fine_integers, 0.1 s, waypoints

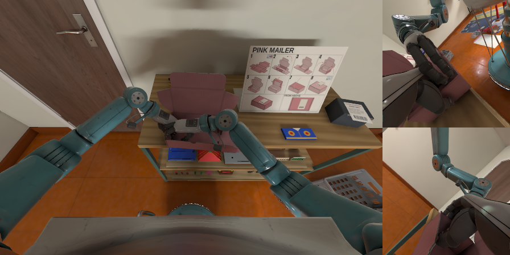R 427 64 828, 7 44 -90, 8 89 44, 54, tips 15 14 124, 21 82 125, 4 84 125. L 470 95 789, 1 3 -100, 10 99 3, 3, tips 14 -35 123, 21 -54 125, 3 -54 123. Base. Head 0 56. Camera 157 0 1300, 56 0 -83, 0 -100 0
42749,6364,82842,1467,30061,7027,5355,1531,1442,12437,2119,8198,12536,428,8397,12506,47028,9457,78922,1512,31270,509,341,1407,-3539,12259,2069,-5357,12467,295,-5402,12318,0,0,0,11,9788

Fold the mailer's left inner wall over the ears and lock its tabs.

42916,6287,81468,1380,30246,6403,3872,1521,1458,12438,2119,7698,12536,380,7447,12556,47023,9563,78374,1538,31311,487,0,1641,-6146,11065,1971,-3778,11707,434,-4471,11834,35,52,-3,20,9772
